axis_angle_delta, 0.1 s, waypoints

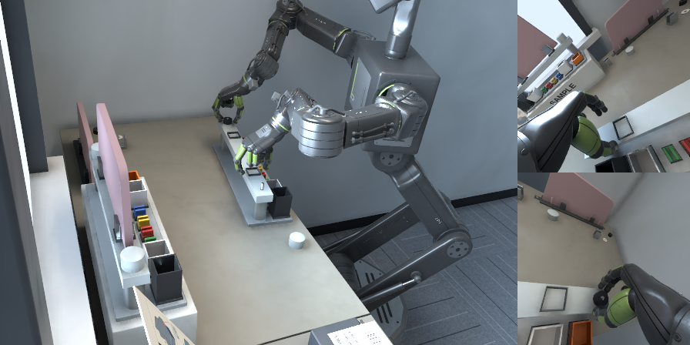R 471 -166 127, 0 0 -100, 98 -22 0, 35, tips 14 21 124, 24 72 126, 6 72 125, -10 40 66, -21 39 59. L 397 153 140, -1 0 -100, -94 -33 1, 58, tips 15 -10 125, 23 -83 126, 6 -83 126, -10 -40 66, -22 -39 59. Base. Camera 508 1351 879, -9 -84 -53, -99 4 10

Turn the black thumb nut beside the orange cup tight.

right position: -0.1 -0.1 0.0; rotation: 0.01 -0.01 1.00 31.6; gripper: 2.9; thumb: 0.1 0.5 0.0; index: 0.0 -0.6 0.0; middle: 0.0 -0.5 0.0; ring: 0.0 0.0 -0.1; little: 0.0 0.0 0.0
left position: 0.0 0.0 0.0; rotation: 0.76 -0.64 0.09 0.8; gripper: 5.8; thumb: 0.0 0.0 0.0; index: 0.0 -0.1 0.0; middle: 0.0 0.0 0.0; little: 0.0 0.0 0.0
base: 0.0 0.0 0.0
